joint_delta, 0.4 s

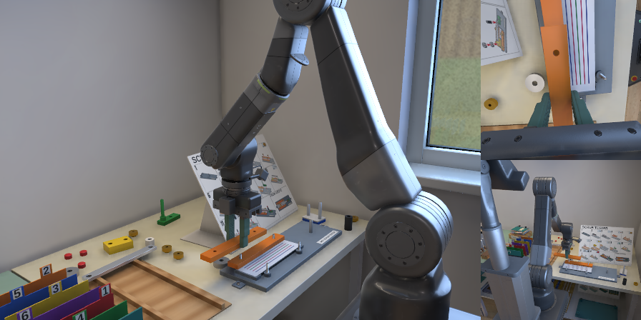R joints -3 33 105 1 42 -86, 460 -45 86, 0 1 -100, -100 4 0, 30. Torso joints 442. Base. Camera -115 690 508, 59 -77 -24, -80 -61 -1

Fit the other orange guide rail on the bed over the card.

R608474586490441388492 B500500500
